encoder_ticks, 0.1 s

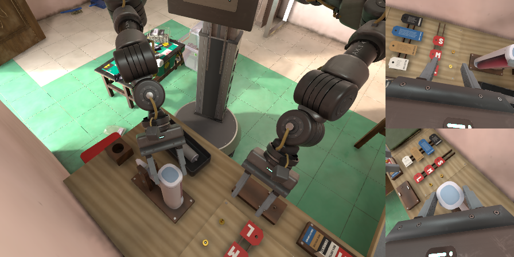R joints 85 -12 -86 33 -46 -7 -93, 752 128 206, 50 46 -74, 68 -74 1, 61. L joints 101 39 -119 75 -36 1 -69, 745 330 212, 57 -20 -79, -34 -94 0, 56. Torso joints 771. Base. Camera 956 262 736, -55 -21 -81, -38 93 2
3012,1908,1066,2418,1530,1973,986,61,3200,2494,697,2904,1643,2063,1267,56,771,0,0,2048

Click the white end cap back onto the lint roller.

3007,1867,1049,2328,1537,2016,961,50,3196,2488,696,2887,1645,2073,1263,56,770,0,0,2048
